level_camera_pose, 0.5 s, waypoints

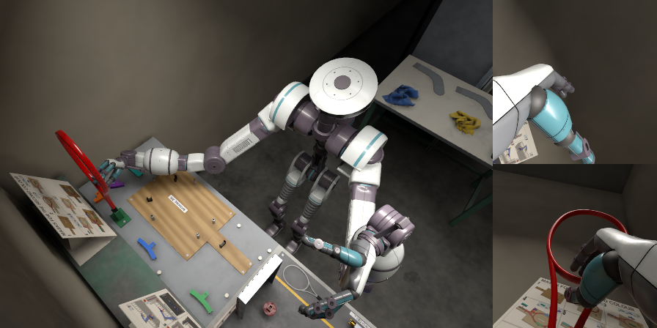R -592 1254 713, -30 1 -95, 0 -100 -1, 35, tips 22 30 153, 30 85 155, 6 86 155. L 169 691 180, -99 -16 -3, 2 -31 95, 119, tips 21 14 152, 30 -130 154, 6 -130 154. Base. Camera 1596, 4 83 56, 100 -5 0
R352814428470501405500400499035t500500500i500500500m500500500 L542673295401484497502469595119t500500500i500500500m500500500 B500500500

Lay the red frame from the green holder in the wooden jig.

R352814428470501405500400499016t500509500i500488500m500490500
